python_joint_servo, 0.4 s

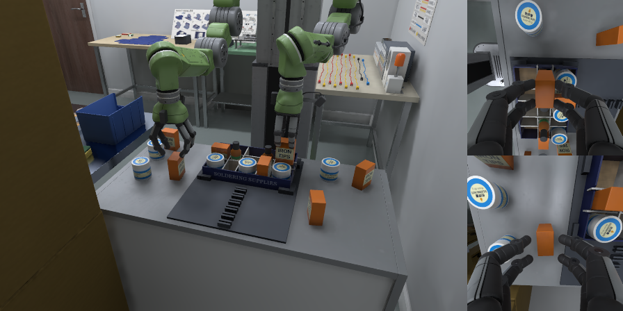R joints 2 6 44 54 132 131 36, 557 -213 87, 0 0 -100, -7 100 0, 43, tips 18 -29 146, 18 29 146, -18 29 147, -18 -29 146. L joints -14 -24 87 38 136 126 -31, 475 97 121, 0 0 -100, 100 0 0, 26, tips 18 21 146, 18 -22 146, -18 -22 146, -18 21 146. Torso joints 768. Base. Camera 1272 188 522, -83 -26 -50, -29 96 -1
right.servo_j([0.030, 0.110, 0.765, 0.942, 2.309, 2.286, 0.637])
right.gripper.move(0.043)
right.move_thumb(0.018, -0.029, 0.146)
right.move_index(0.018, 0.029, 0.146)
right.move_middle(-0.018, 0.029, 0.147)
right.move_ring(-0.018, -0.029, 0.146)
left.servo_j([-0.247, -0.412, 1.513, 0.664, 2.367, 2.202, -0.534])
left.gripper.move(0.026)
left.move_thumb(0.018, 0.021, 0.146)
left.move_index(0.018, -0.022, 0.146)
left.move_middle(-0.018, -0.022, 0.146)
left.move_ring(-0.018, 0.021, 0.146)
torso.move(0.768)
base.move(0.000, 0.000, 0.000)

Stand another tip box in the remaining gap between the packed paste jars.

right.servo_j([0.028, 0.113, 0.755, 0.942, 2.316, 2.275, 0.645])
right.move_index(0.018, 0.030, 0.146)
left.servo_j([-0.245, -0.411, 1.505, 0.666, 2.372, 2.194, -0.531])
left.gripper.move(0.011)
left.move_thumb(0.018, 0.009, 0.142)
left.move_index(0.018, -0.004, 0.140)
left.move_middle(-0.018, -0.004, 0.140)
left.move_ring(-0.018, 0.004, 0.140)
